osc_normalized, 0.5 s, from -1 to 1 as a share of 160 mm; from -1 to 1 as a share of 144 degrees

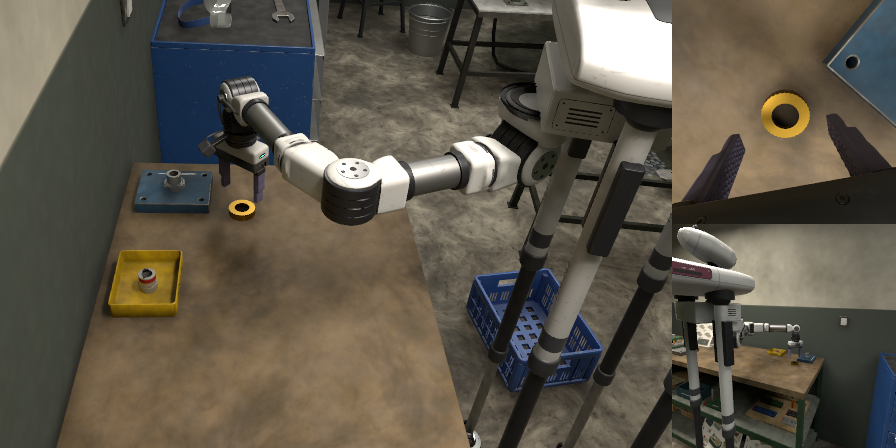R 786 -39 70, -1 0 -100, 91 -42 -1, 80. Base. Camera 454 1111 930, 8 -78 -62, -98 -17 8

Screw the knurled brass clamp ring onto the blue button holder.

[0.000, 0.002, -0.273, 0.000, 0.001, 0.097, -0.41, 0.000, 0.000, 0.000]
